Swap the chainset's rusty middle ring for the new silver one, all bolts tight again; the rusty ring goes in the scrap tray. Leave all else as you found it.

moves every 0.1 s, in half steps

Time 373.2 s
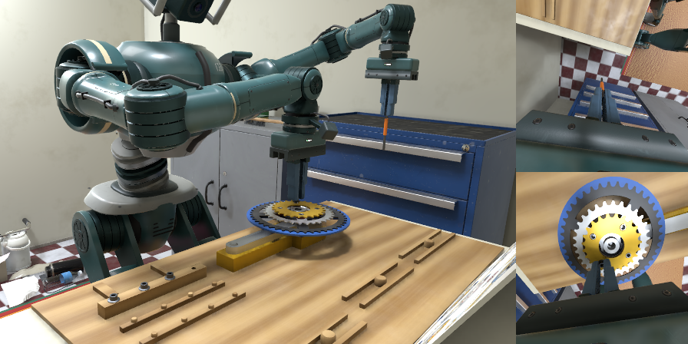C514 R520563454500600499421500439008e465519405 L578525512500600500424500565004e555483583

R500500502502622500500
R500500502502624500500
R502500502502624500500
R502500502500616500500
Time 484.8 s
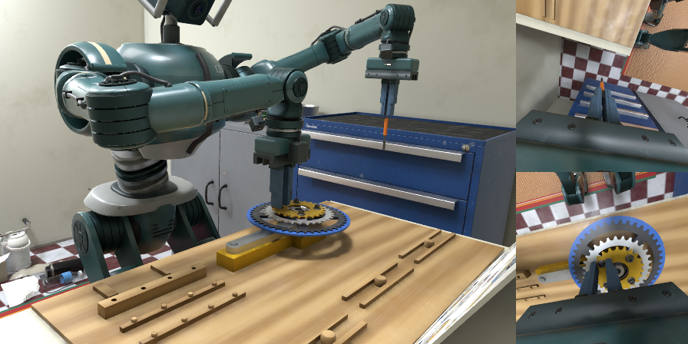C514 R512564445500600500557500582015e455518397 L578525512500600500424500565004e555484583

R500500500498378500500
R500500500498378500500
R500500500500378500500
R500500500500386500500
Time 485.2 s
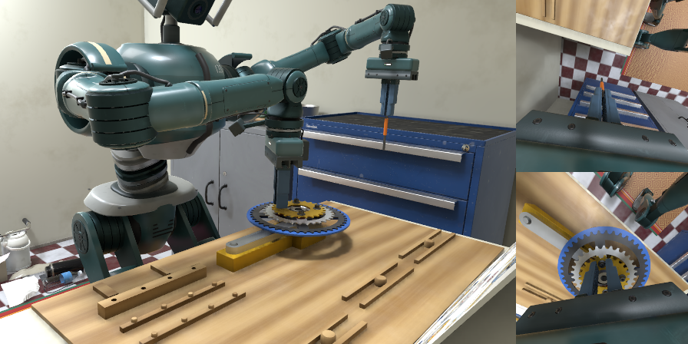C514 R512564445500600500473500596015e455518397 L578525512500600500424500565004e555484583

R500500500500426500500
R500500500500472500500
hold
hold
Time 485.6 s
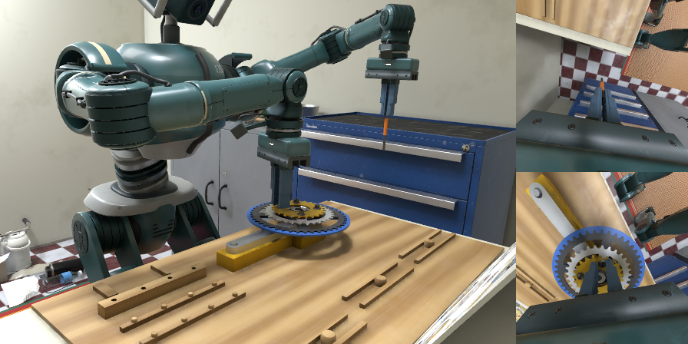C514 R512564445500600500452500588015e455518397 L578525512500600500424500565004e555484583

R500500500500550500493
R500500500500600500500
R500500500500622500500
R500500500500624500500
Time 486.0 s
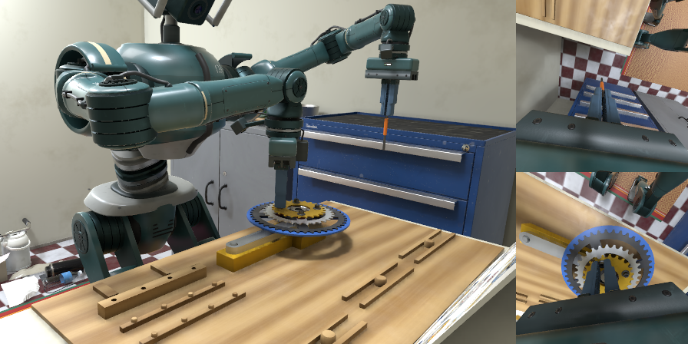C514 R512564445500600500518500598009e455518397 L578525512500600500424500565004e555484583

R500500500500624500500
R500500500500624500497
R500500500500622500500
R500500500500624500500e498496498
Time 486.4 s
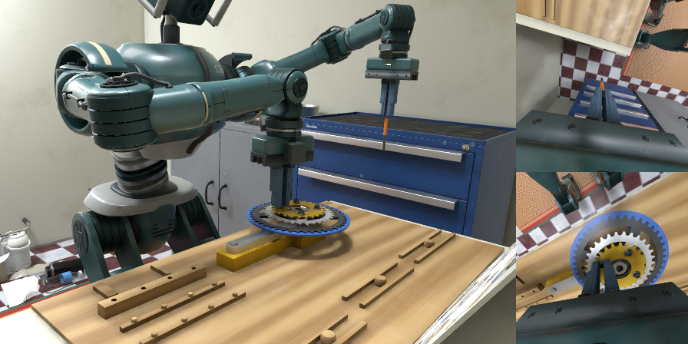C514 R512564445500600500588500548009e455518397 L578525512500600500424500565004e555484583

R500500500500624500500
R500500500500624498500
R500500500500624498500
R500500500500624500500
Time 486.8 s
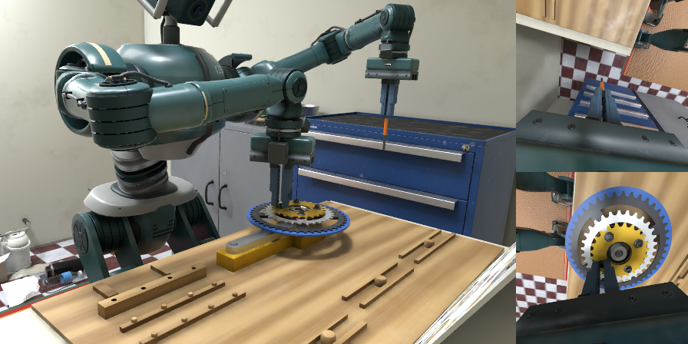C514 R512564445500600500592500461009e455518397 L578525512500600500424500565004e555484582

R500500500500624500500
R500500500500624500500
R500500500500624498500
R500500500500624498500
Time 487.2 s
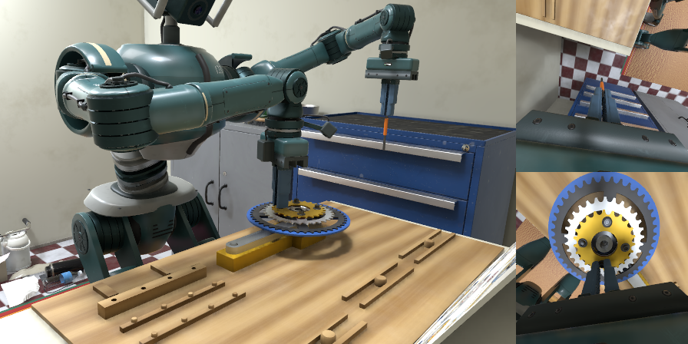C514 R512564445500600500527500404009e455518397 L578525512500600500424500565004e555484582

R500500500500622500500
R500500500500622500500
R500500500500624500500
R500500500500624500500
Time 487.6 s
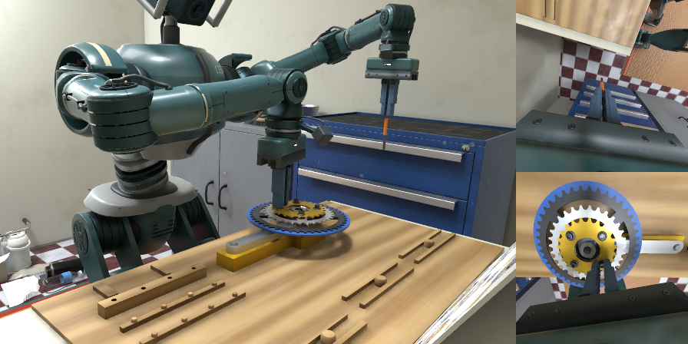C514 R512564445500600500443500418009e455519397 L578525512500600500424500565004e555484582

R500500498500624500500e498494498
R500500498500624500500
R500500498500624500500
R500500500500624500500
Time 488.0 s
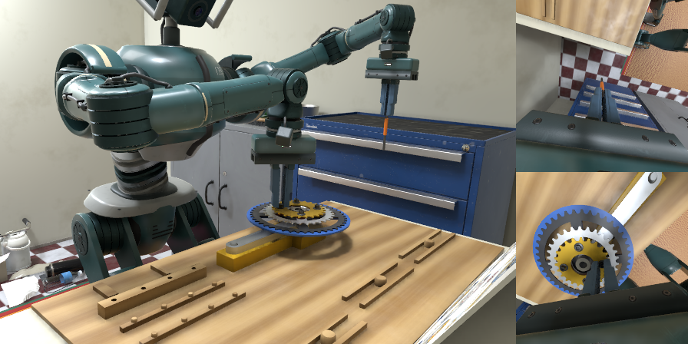C514 R512564445500600500400500493009e455518397 L578525512500600500424500565004e555485582

R500500500500624500500
R500500500500616500500
R500500498500574500500
R500500498498530500500
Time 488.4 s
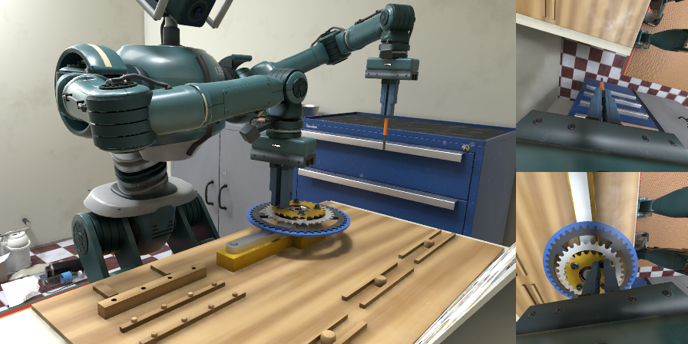C514 R512564445500600500416500555009e455519397 L578525512500600500424500565004e555484582

hold
hold
R500500500500498500517
hold
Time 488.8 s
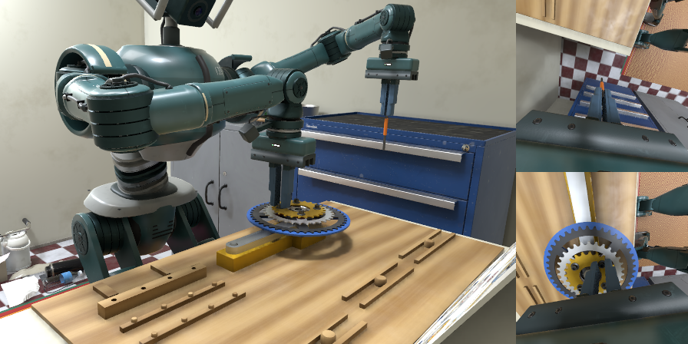C514 R512564445500600500418500557016e455519397 L578525512500600500424500565004e555484582

hold
hold
R500498500
R500484500
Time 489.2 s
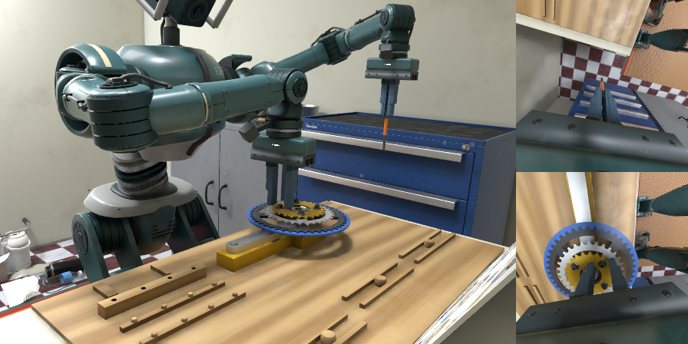C514 R512564445500600500418500557026e455519397 L578525512500600500424500565004e555484582

R496468496 L494500496
R470466474 L468506470500498500500
R440472449500498500500e430468465 L441512439500496500500
R425476437e406464459 L423512423500496500500
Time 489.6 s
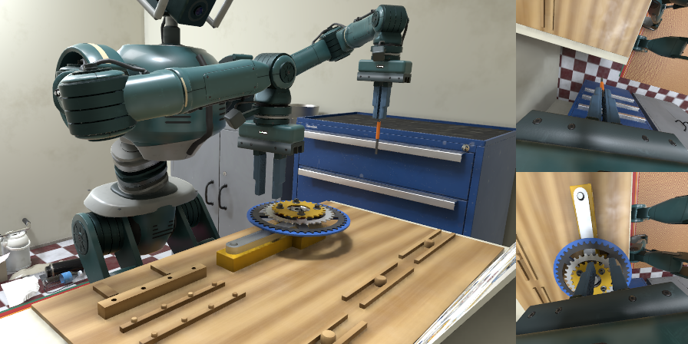C514 R506558440500600500417500556026e448514394 L572527506500600500423500563004e556482579

R425476437 L421512423498496502500e503466446
R425478437500498500500 L423516425496494502500e501466440
R425476437 L423514423496494502500e499464434
R425478437500498502500 L421514423498496502500e497468428
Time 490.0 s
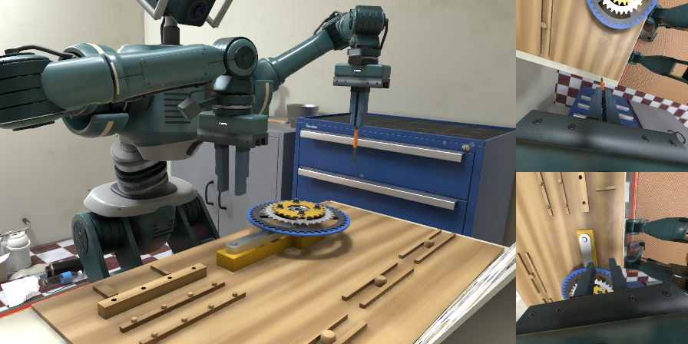C514 R488552425501600500417501555026e427511387 L553530488499600499420500560004e556474566

R425476437500498502500 L423514423498496502500e493470422
R425476437 L423514423498494502500e489472418
R425476437500498500500 L423514425498494502500e485476416
R427478437500496500500 L423512423498494500500e481478414
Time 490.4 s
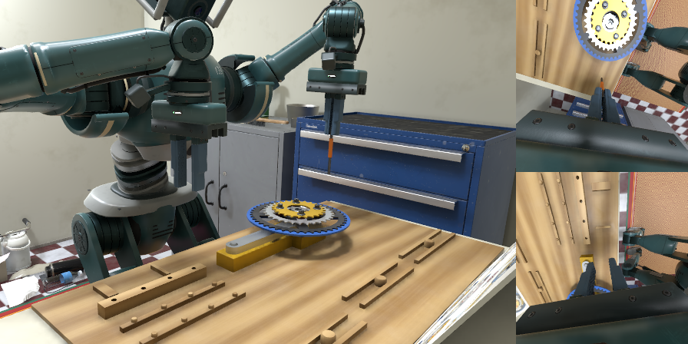C514 R473547412501600500416501554026e406510387 L537533472498600498418500557004e553468548

R427478437 L423514423498496500500e475482412
R425478437500498502500 L423514423498496502500e469486412
R429478441 L429516429498496502500e469492418
R456486462 L454518456
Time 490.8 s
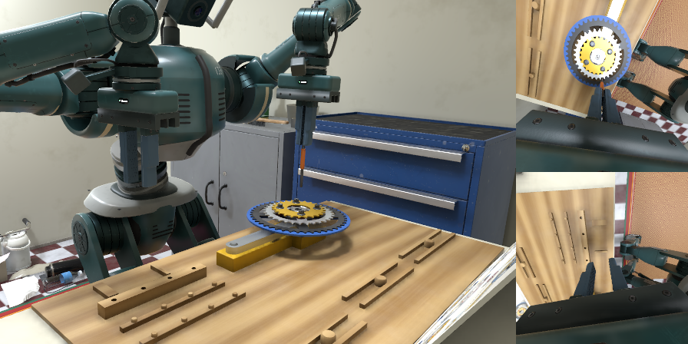C514 R458543399500600500415500553026e388511391 L522536456498600497416500555004e547465529

R484494486 L484520484
L502514500
hold
hold
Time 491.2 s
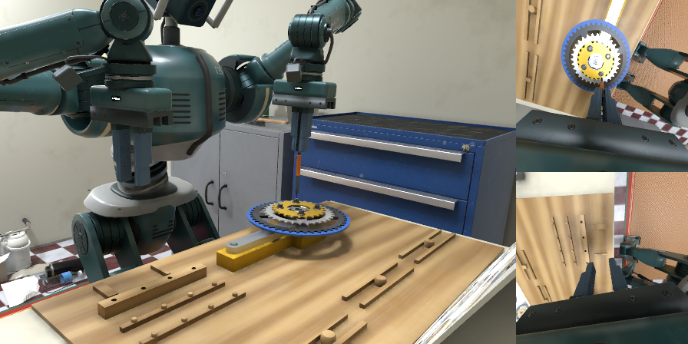C514 R457542398500600500415500553026e386511392 L521539456498600497416500555004e547466527

hold
hold
L500500496500536500500
L500502494500576500500
L500504494500594502500e520532488
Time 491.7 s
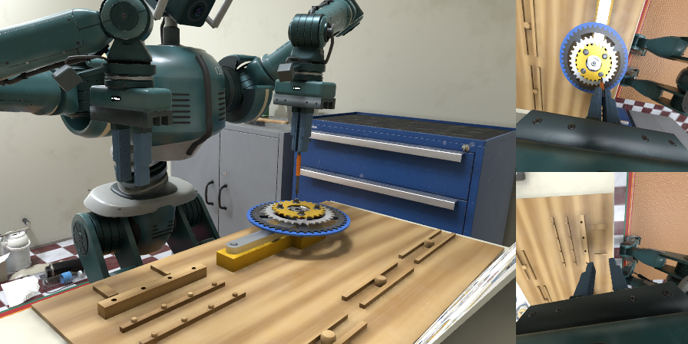C514 R457542398500600500415500553026e386511392 L521539455497600498433500574004e549469526

L498502494500594502500
L498500492498594502500
L500502492498588502500
L500502496500556502500
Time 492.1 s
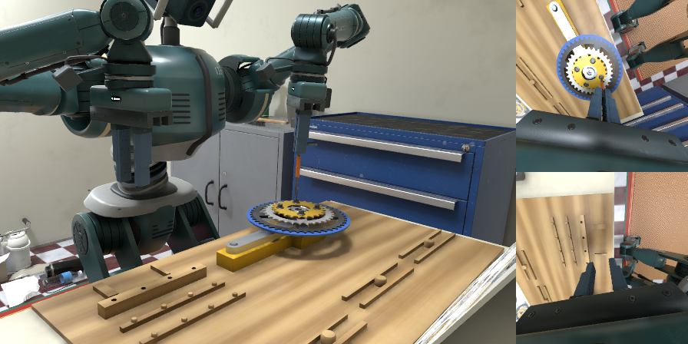C514 R457542398500600500415500553026e386511392 L521539454495600499494500600004e553476523

L500500500500522500500
hold
L500500500
hold
